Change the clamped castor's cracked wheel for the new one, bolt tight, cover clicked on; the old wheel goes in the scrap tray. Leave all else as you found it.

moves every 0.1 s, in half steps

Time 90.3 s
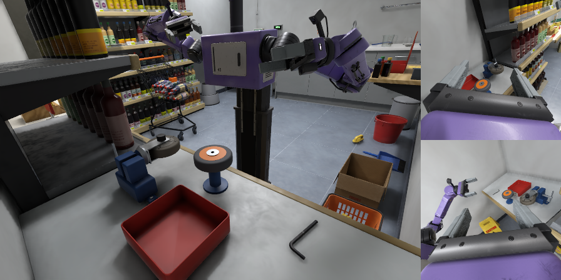C528 R480498463536529411407522469094e420488585 L535518393401507489493542591094e638550458

hold
R500494500 L500494500
R500482500e500482500 L500482500e500482500
R500462500e500464500 L500464500e500464500
R500444500e500448500 L500446500e500448498
R500436502e500444500 L500436502e499442496
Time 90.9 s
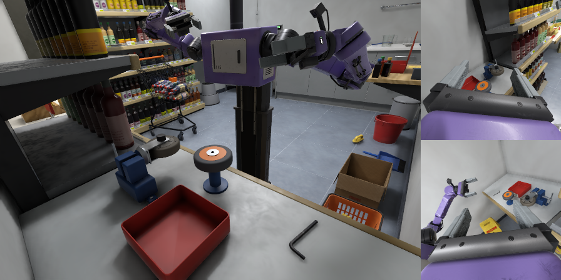C528 R481493462536529411407522469094e421483585 L535514393401507489493541591094e638545458

R500436502e500444500 L500436502e500442498
R500440500e500444500 L500438500e500442498
R500444500e500444500 L500444500e500444500
R500452500e500444500 L500450500e500446502
R500466500e500454500 L500466500e501456506
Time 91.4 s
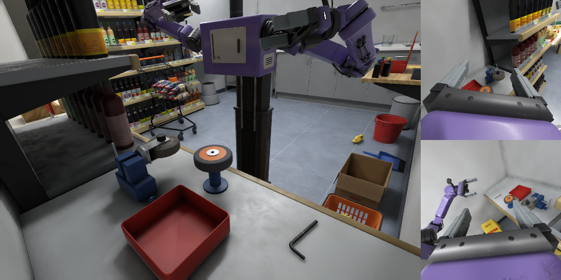C528 R481481463536529411407522469094e421472585 L535501393401507489493542591094e638534458

hold
hold
hold
hold
R493522495502500500484 L495504511498504488488
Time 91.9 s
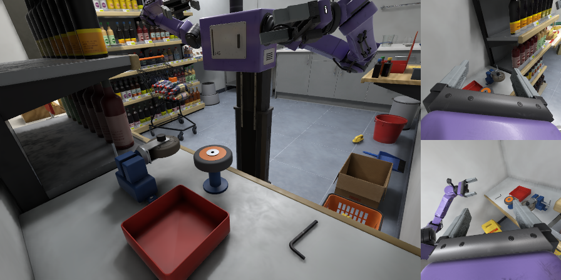C528 R480479463536529411407522469094e420468585 L535499393401507489493541591094e638530459

R486550488504500499468 L491510523495510474477
R479590481508500499500 L485522536492514457500
R477622477510500501484 L482530545490518441488
R477650477512502500500 L484540547490516429500
R482666482514502500484 L488544544489514421488
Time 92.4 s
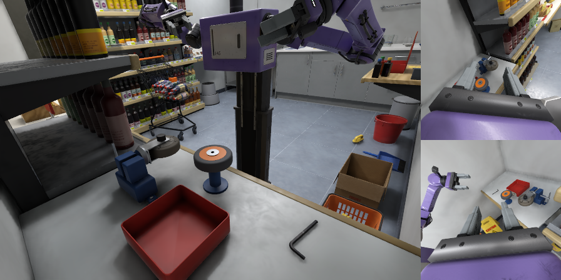C528 R477496459536533413407523471046e418471581 L533504400407535497514545588059e639520453

R490676489514502500500 L493542537489508417500
R497678496514502502500 L496538531487502415500
R504680501512504502500 L497530525485492415500
R511680507512506502500 L492520517481484418500
R516678512513508504500 L478506513478472424500
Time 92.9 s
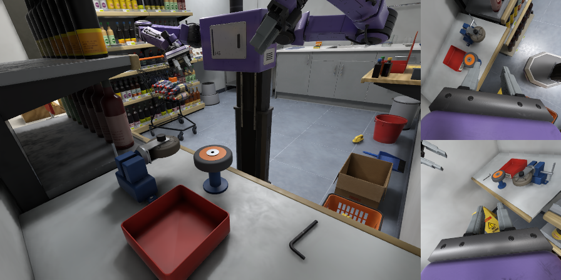C528 R476529457534541416407525475030e411489571 L532511406437577494537537585047e634503439

R520678515513510504500 L457496512475460433500
R522678517511516507500 L421486517473446451500
R524678517511522507500 L388484523474438471500
R523678519513528508500 L355492533483434494500
R521678519518536512500 L336506540496432515500
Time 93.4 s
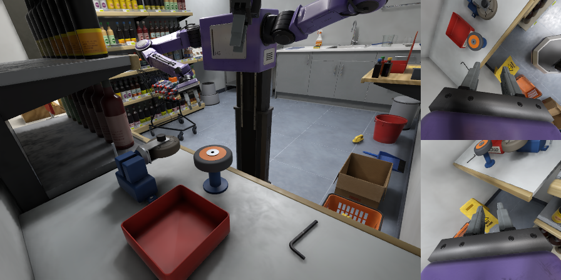C528 R480568460522550416403523488030e411514562 L515510409478591466519538591047e609479423

R517678522524544513500 L328526541508434531500e335464459
R514680526530552514500e556616422 L325546537519436540500e344502466
R511678537538556515500e568610418 L332572526530438540500
R512672547546558514500e576600417 L339590517536440540500
R516654558552556511500e577584423 L354606507537446535500
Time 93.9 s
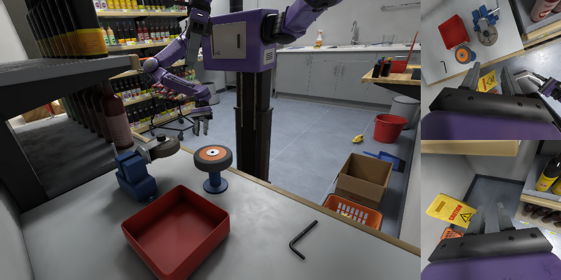C528 R483604466489568427404512526030e422536547 L482519415474591466469526592047e577478416

R523634564556550509500e576568431 L371610501536452531500
R524604561551540503500 L401602497529460524500
R525576551542530500500 L429586495523470519500
R519544534 L457556496514482512500
R511522519514510500500
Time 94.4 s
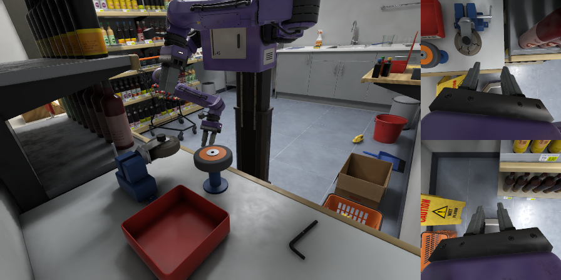C528 R486624476471585456414498551030e434547537 L463537415468592475444503583047e562490415

hold
hold
hold
hold
B500500503
